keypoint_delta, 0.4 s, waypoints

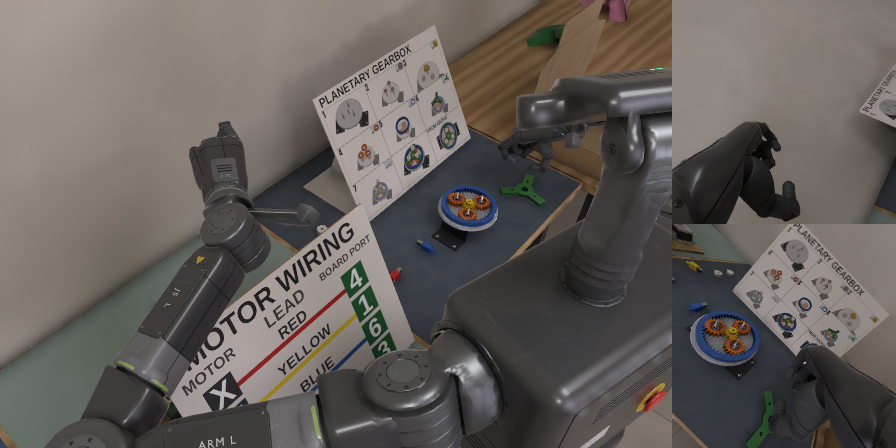R 403 854 1001, -3 100 2, -86 -3 51, 18, tips 17 24 106, 17 70 108, 6 44 74, -10 40 66, -21 39 60. L -176 614 724, -27 67 69, 10 73 -67, 29, tips 16 -16 107, 16 -77 107, 6 -43 74, -10 -40 66, -22 -39 59. Base. Camera 958, 0 72 70, 100 0 0

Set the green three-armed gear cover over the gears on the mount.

R541570559507498497504501491t500500500i500500500m500500500r500500500l500500499 L500500501500504496499497503t500500500i500500500m500500500r500500499l500500500 B500500500
